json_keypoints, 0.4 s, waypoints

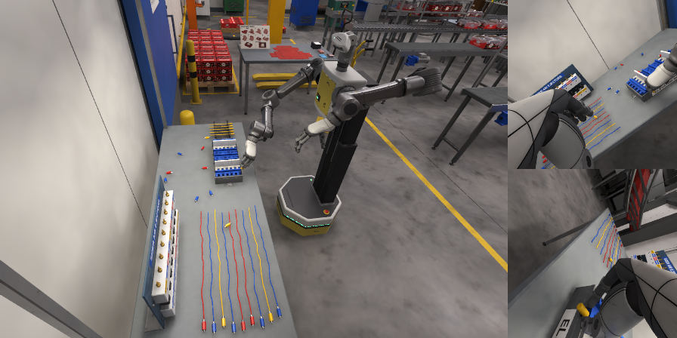R 661 270 76, 50 -1 -87, 2 100 0, 7, tips 16 34 134, 17 67 135, 7 47 76, -11 38 69. L 405 540 403, 0 0 -100, -100 0 0, 104, tips 9 10 133, 25 -112 135, 6 -113 135, -11 -113 131. Base. Camera 834 1369 1066, -16 -72 -68, -99 16 5
{"right": {"points": [601.2, 271.3, 179.9, 660.6, 257.2, 75.7, 661.2, 283.7, 75.8], "thumb": [15.9, 33.9, 133.6], "index": [17.4, 66.5, 135.3], "middle": [7.1, 46.7, 76.1], "ring": [-11.1, 37.9, 69.2]}, "left": {"points": [404.6, 540.7, 522.8, 342.9, 540.2, 402.7, 466.6, 540.3, 402.9], "thumb": [8.8, 10.0, 133.1], "index": [24.9, -112.4, 134.9], "middle": [6.5, -112.6, 135.3], "ring": [-11.3, -113.2, 131.3]}, "base": [0.0, 0.0, 0.000]}

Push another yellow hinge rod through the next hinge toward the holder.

{"right": {"points": [582.9, 180.7, 185.6, 642.1, 172.2, 80.6, 642.5, 200.7, 82.4], "thumb": [15.5, 33.3, 133.6], "index": [17.0, 68.5, 135.3], "middle": [7.1, 46.7, 79.1], "ring": [-11.1, 42.2, 71.3]}, "left": {"points": [404.5, 539.6, 523.3, 342.7, 539.2, 403.3, 466.4, 539.3, 403.3]}, "base": [-0.1, 0.0, 0.000]}
